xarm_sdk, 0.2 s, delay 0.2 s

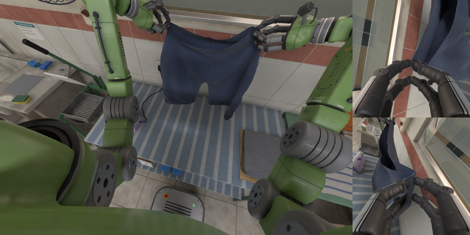R 674 -126 1400, 46 81 -37, 82 -22 53, 0, tips 18 -4 148, 18 12 147, -18 7 148, -18 -9 148. L 657 229 1410, 78 -33 -52, -59 -13 -80, 0, tips 19 7 147, 18 -8 148, -18 -4 147, -18 5 147. Base. Camera 104 19 1633, 53 15 -83, 27 -96 0
right.set_servo_cartesian([673.5, -125.6, 1399.9, 125.2, -49.9, 122.1])
right.set_gripper_position(1)
right.move_thumb(17.6, -4.4, 147.6)
right.move_index(18.4, 11.7, 146.9)
right.move_middle(-18.4, 7.1, 147.8)
right.move_ring(-18.4, -8.7, 148.3)
left.set_servo_cartesian([657.1, 229.3, 1409.6, -123.4, -17.4, -101.8])
left.set_gripper_position(0)
left.move_thumb(18.8, 6.9, 147.3)
left.move_index(18.4, -7.5, 148.3)
left.move_middle(-18.4, -4.3, 147.4)
left.move_ring(-18.4, 4.7, 147.3)
base.move(0.0, 0.0, 0.0)

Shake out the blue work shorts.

right.set_servo_cartesian([668.3, -137.5, 1398.2, 130.3, -54.9, 122.2])
right.set_gripper_position(0)
right.move_thumb(18.2, 28.5, 124.6)
right.move_index(18.4, -32.7, 115.7)
right.move_middle(-18.4, -38.2, 112.6)
right.move_ring(-18.4, 36.4, 113.5)
left.set_servo_cartesian([656.3, 233.2, 1410.3, -124.4, -14.9, -104.4])
left.move_thumb(18.4, -26.7, 125.2)
left.move_index(18.4, 38.7, 112.4)
left.move_middle(-18.4, 38.9, 112.9)
left.move_ring(-18.4, -38.4, 112.8)
base.move(0.2, 0.1, 0.0)
